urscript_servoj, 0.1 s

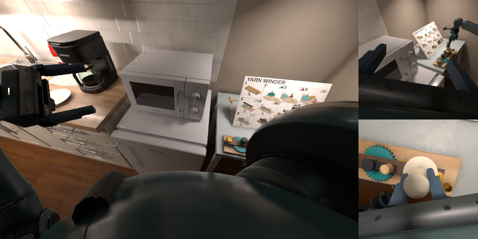R joints -38 20 67 119 53 -94 160, 158 -567 942, 31 -10 -94, -30 -95 0, 32. L joints 35 10 -1 113 97 -89 126, 413 52 1260, -2 -100 -7, -92 4 -38, 110. Torso joints 495. Base. Head -28 49. Camera 98 -35 1420, 59 -31 -75, -46 -89 0
servoj([-0.6557, 0.3574, 1.1706, 2.0684, 0.9259, -1.6360, 2.7841]) # right
rq_move(181) # right
servoj([0.6118, 0.1712, -0.0205, 1.9799, 1.6998, -1.5538, 2.1953]) # left
rq_move(0) # left
set_torso([0.495])
set_base([0.000, 0.000, 0.0000])
set_head([-0.4804, 0.8490])

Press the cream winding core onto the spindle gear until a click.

servoj([-0.6502, 0.3467, 1.1504, 2.0469, 0.9100, -1.6124, 2.7699]) # right
rq_move(253) # right
servoj([0.6151, 0.1690, -0.0256, 1.9778, 1.6951, -1.5520, 2.1971]) # left
set_base([0.000, 0.000, 0.0001])
